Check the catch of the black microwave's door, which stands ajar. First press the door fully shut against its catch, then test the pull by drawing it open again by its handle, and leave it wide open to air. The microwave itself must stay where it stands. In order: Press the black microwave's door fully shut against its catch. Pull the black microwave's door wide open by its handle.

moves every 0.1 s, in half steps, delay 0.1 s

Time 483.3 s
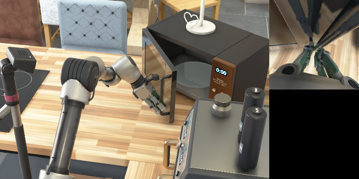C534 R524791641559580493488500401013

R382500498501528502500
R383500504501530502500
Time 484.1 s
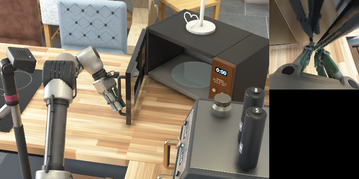C534 R480791645549581466443500418013

R415500540502536499500
R409500547502530499500
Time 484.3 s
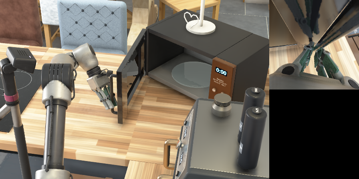C534 R472791648543580459432499427013

R404500554502510499500
R407500556503488501500
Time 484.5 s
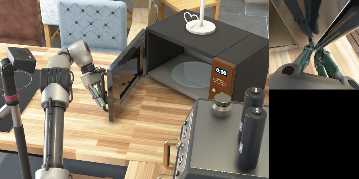C534 R463791653539580455425499434013

R416500552503470501500
R432500547503462501500
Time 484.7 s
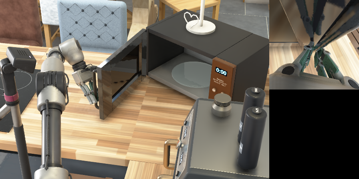C534 R453791659542581458430500429013

R439500544500458500500
R441500545500458500500
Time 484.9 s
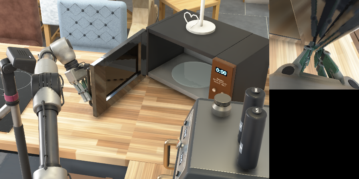C534 R447791663547581465440500420013

R442500547500460500500
R445500548501464502514
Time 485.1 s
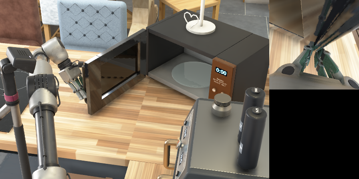C534 R441791668552581472452500412013

R455500541501472502513
R467500529500482500500
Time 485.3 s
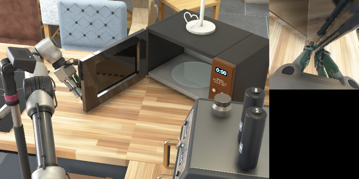C534 R437791673555581479463500407013

R481502516500490500500
R492502506
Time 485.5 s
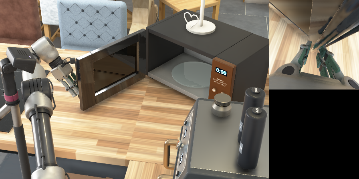C534 R434791675556581481468500405027

hold
hold
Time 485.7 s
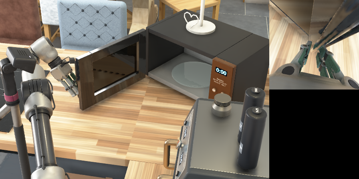C534 R433791676556581482469500405026

hold
hold
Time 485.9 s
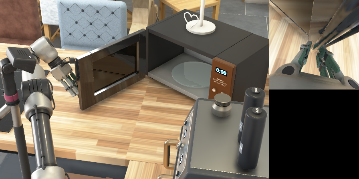C534 R433791676556581482469500405026

hold
hold
